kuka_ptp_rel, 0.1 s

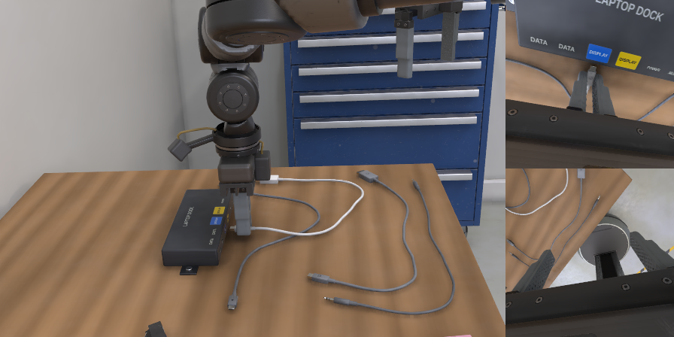R joints 131 -12 -130 100 -35 32 -156, 455 34 229, 0 0 -100, 0 -100 0, 110. L joints 86 32 -110 75 -68 3 -5, 587 314 22, 0 0 -100, 66 -75 0, 10. Torso joints 740. Camera -51 882 479, 67 -63 -39, -70 -71 -6

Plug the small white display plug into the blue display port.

L: PTP_REL {A1 0.10, A2 -0.18, A3 -0.07, A4 -0.73, A5 -0.04, A6 0.34, A7 -0.49}
L: GRIP(0.0)
